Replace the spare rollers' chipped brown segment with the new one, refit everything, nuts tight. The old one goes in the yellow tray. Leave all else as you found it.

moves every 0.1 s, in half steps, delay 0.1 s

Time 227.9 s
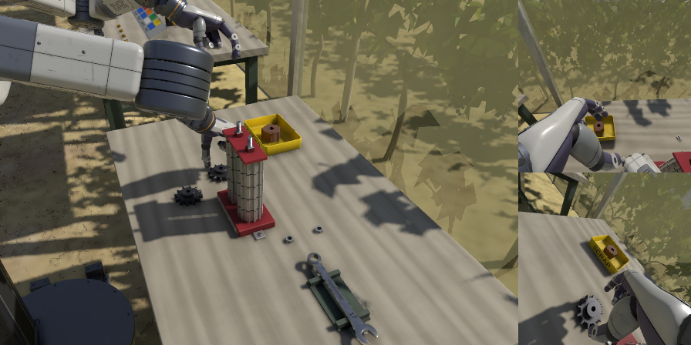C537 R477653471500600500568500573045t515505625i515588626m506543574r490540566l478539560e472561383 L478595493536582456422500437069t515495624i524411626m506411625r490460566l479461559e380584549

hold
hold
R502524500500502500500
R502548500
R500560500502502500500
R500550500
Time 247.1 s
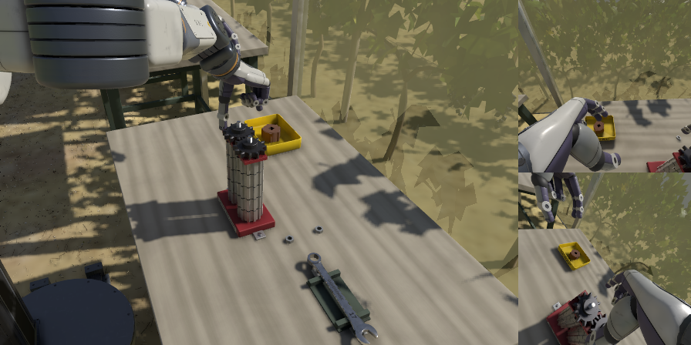C537 R494605439500600501568499574056t515498624i515594625m506544574r490540566l479539560e463530342 L478595493536582456422500437069t515495624i524411626m506411625r490460566l479461559e380584549

R551500440500490500500t501512484i501488485e477498462
R553500442500490498500t501511487i501489488e480496470
R555504444500490498500t501513491i501490494
R555510444500490500500t501509497i501495499
R554524450500488500500t500503499i500497499r500500499l500500499
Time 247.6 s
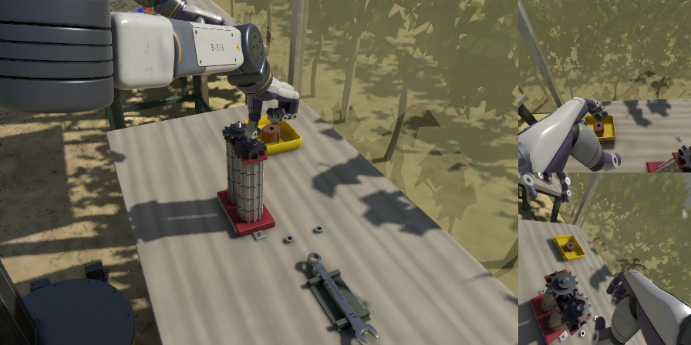C537 R508605423500600501560499580023t516520607i517573608m506544574r490540566l479539560e458532332 L478595493536582456422500437069t515495624i524411626m506411625r490460566l479461559e380584549

R555534458500486500500t500501500i500497500l501500500
R551550470498486500500
R545558484498488500500t500501500
R541566495498488498500 L500500500
R536570503500490498500t501504499i501495499m500500498r500500499l500500498
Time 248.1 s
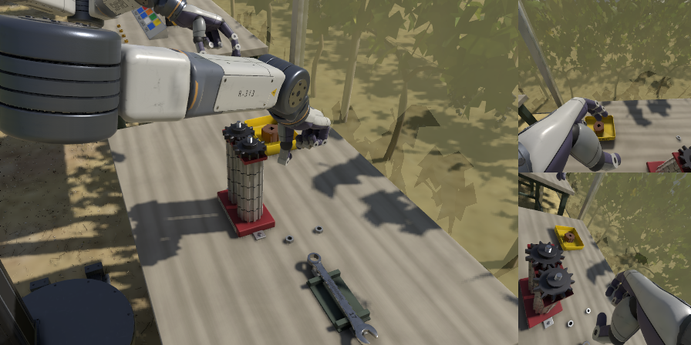C537 R520614415499600501553500585018t516523607i517569608m506544574r490540566l479539560e460538334 L478595493536582456422500437069t515495624i524411626m506411625r490460566l479461559e380584549

R532574507500490500500t500501500i500498500m500500501r500500501l500499500
R531574509500490500500t501504499i501496499m500500499r500500499l500500499e523546542
R531572509500490498500t500500501i499502500m500500501r500500501l500500501
R531572511500490498500
R529572510500490500500m500500501
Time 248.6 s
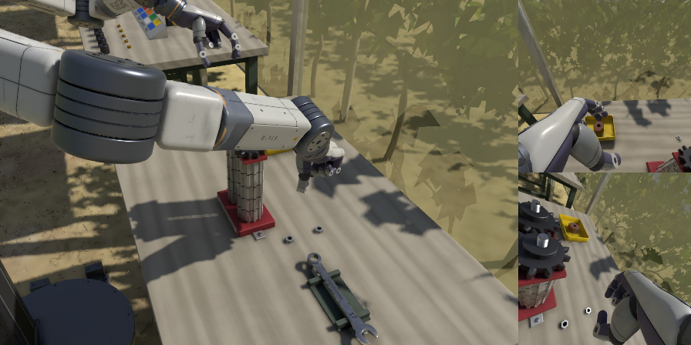C537 R528632416500600501545500589013t517526606i518566607m506544573r490540565l479539559e465549344 L478595493536582456422500437069t515495624i524411626m506411625r490460566l479461559e381584549

R529572510498490500500
R531574509498490498500t500500499i500501500
R529572508500492498500
R520570506500494498500
R510562503
